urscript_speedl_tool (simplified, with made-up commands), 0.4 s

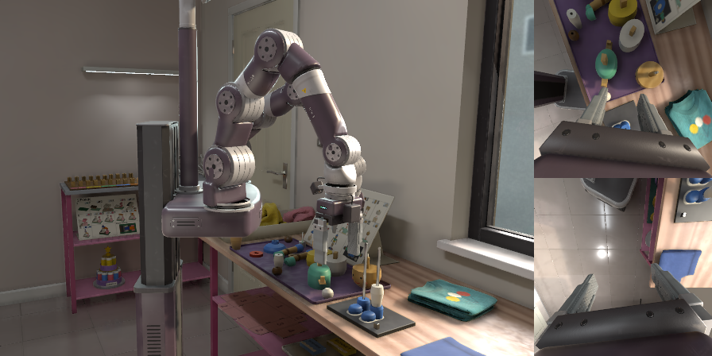R 158 318 1010, 0 100 0, 78 0 63, 94. L 247 379 1466, 0 91 40, 100 0 -1, 53. Base. Camera 606, 0 15 99, 100 -1 0

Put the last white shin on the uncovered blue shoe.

right: speedl(in_tool([0.000, 0.000, 0.000, 0.00, 0.00, 0.00]), a=5)
right: rq_move(0)
left: speedl(in_tool([0.126, -0.092, 0.126, 0.64, -0.03, -1.45]), a=5)
left: rq_move(111)
set_base([0.000, 0.000, 0.000])
